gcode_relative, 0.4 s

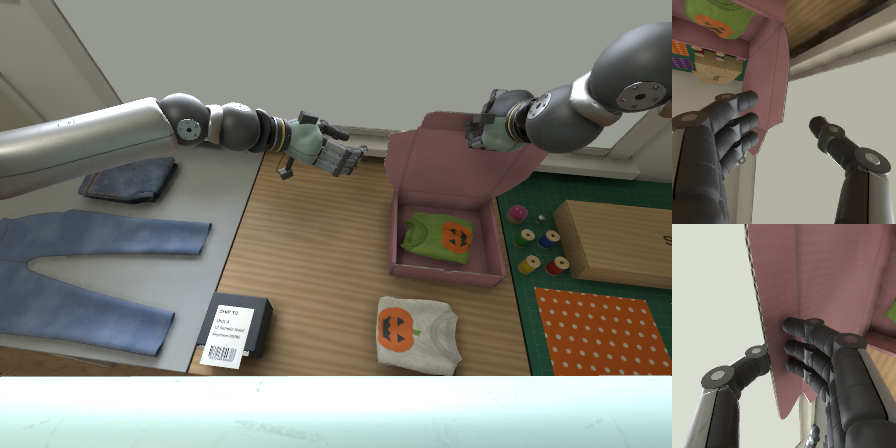R 597 -283 320, 77 -6 -64, -63 9 -77, 3, tips 0 -12 145, 23 9 145, 0 8 145, -23 8 145. L 602 -27 255, 31 -82 -47, 93 36 -1, 50, tips 0 35 145, 23 -33 147, 0 -33 147, -23 -33 147. Base. Head 0 57. Camera 123 0 703, 54 0 -84, 0 -100 0

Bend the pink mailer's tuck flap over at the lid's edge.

T1 G91 G1 X-5.9 Y1.0 Z-10.9 A-0.8 B-12.2 C0.9 S0.0
T2 G91 G1 X0.0 Y0.0 Z0.0 A0.0 B0.0 C0.0 S50.0
